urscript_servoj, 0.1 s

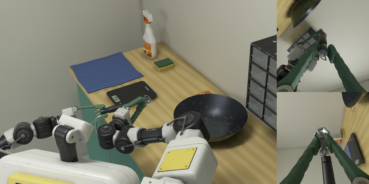R joints 125 3 -114 95 23 -104 -2, 743 -2 216, 98 -22 1, 0 -5 -100, 12. L joints 71 54 -43 118 -12 0 -165, 655 136 208, 59 -80 5, 48 40 78, 22. Torso joints 371. Camera -717 -575 1310, 77 31 -55, 33 -94 -7
servoj([2.1823, 0.0494, -1.9840, 1.6593, 0.3979, -1.8209, -0.0390]) # right
rq_move(231) # right
servoj([1.2335, 0.9347, -0.7564, 2.0576, -0.2008, -0.0068, -2.8851]) # left
rq_move(210) # left
set_torso([0.371])

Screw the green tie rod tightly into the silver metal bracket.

rq_move(254) # right
servoj([1.2339, 0.9346, -0.7561, 2.0576, -0.2018, -0.0068, -2.8854]) # left
rq_move(173) # left
